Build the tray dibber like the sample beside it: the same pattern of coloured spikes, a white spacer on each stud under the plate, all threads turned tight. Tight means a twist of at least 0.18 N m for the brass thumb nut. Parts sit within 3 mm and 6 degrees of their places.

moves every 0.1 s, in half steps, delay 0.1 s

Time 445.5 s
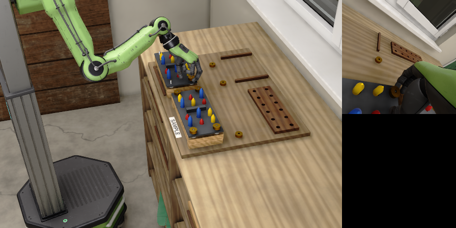C538 R508744623496599489595500468036t515522625i524573626m506571625r490540566e426715598

R529500539500480500500m500501500
R517500555500470500500i500499500
R494500535
R476498503500498500500i500501500
R476500478500510500500
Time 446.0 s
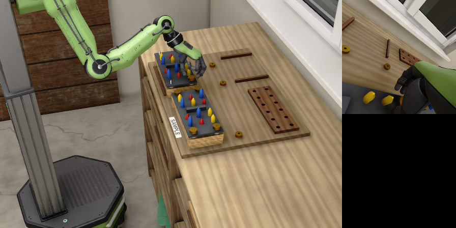C538 R510744631498599488598500482036t515522625i523571625m506573625r490540566e426717603

R487502464500518500500
R487502458500522500500m499494499
R486500462500522500500i500499500m499494499
R503500482499510502500i499495500
R523500507501496502500i499494500m501500500
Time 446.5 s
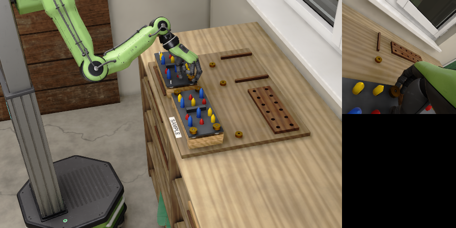C538 R508744623496599489595500468036t515522625i524574625m506571625r490540566e426715598

R529500539500480500500i500496500m501501500
R517500555500470500500i500499500
R494500535i500501500
R478498503500498500500
R478498477500510500500
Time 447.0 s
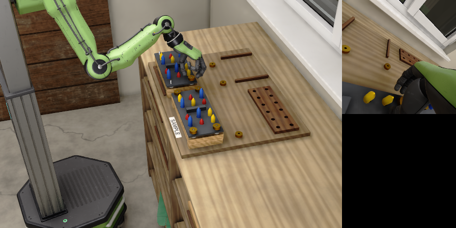C538 R510744631498599488598500482036t515522625i523571626m507573625r490540566e426717603

R487500464500518500500m499499500
R487502458500522500500
R486502462500520500500m499494499
R502502480
R522500504500498500500i499495499m500499500
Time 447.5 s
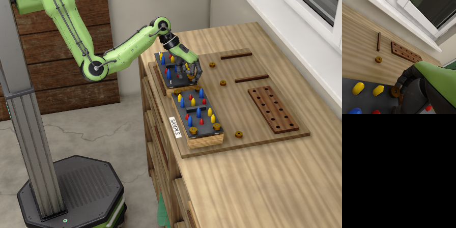C538 R508744623496599489595500468037t515522625i524575626m506571625r490540566e426715598

R524498511i500497499m500501500
Ri500499500
Ri500501500
hold
hold
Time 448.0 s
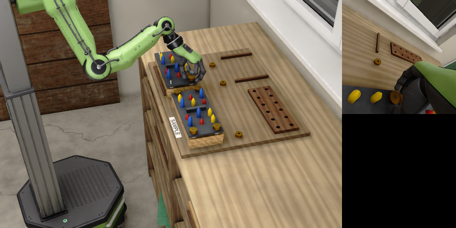C538 R511744624497599489595500470035t515522625i523571625m506572625r490540566e428715600

hold
R505502530500484500500
R506502555500472500500
R493500538
R478498505500498500500
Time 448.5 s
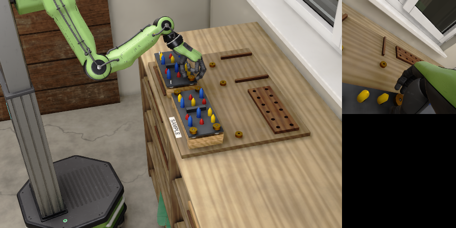C538 R512744631498599489598500482035t515522625i523572625m506572625r490540566e427717604

R478500477500510500500
R487502464500516500500
R487502458501522502500m499495499
R486500462501522502500m500494499
R503500482498510501500i499495500m500498500
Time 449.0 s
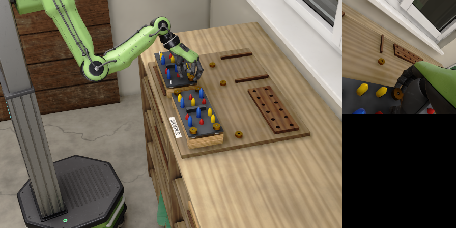C538 R508744624497599489595500468037t515522625i524576626m506572625r490540566e425716597

R523500507500494500500
R529500539500480500500m500501500
R517500555500472500500
R495500537500482500500i500501500
R476498505500496500500
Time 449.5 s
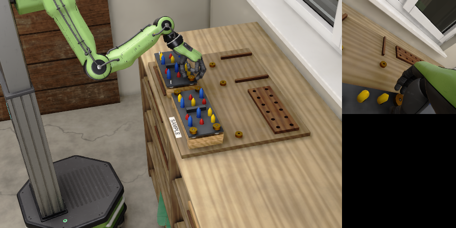C538 R512745631498599488598500482035t515522625i523571626m506572625r490540566e427717604

R476500478500510500500
R486500462500518500500
R487502458500522500500
R486502462500522500500i500499500m499494499
R505500482499510502500
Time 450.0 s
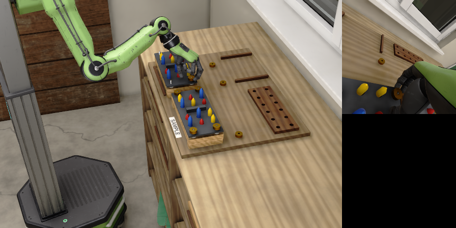C538 R508744625497599489596499471038t515522625i524577626m506573625r490540566e425716597

R525500507499496502500i499494499m500499500
R529500539500480500500i500496499m500501500
R515500556500472500500i500499500
R492500536500480500500i500501500
R478498503499496498500
